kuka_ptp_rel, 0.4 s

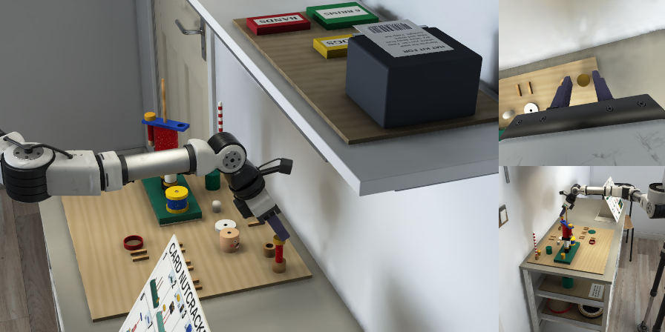R joints 70 84 -90 72 -98 59 4, 869 -343 113, 49 0 -87, -2 -100 -1, 39. Torso joints 678. Base. Camera 351 -1685 1044, 28 83 -48, 95 -32 -1

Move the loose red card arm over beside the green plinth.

PTP_REL {A1 -0.10, A2 -1.05, A3 -0.74, A4 -0.36, A5 -0.71, A6 -1.07, A7 -0.12}
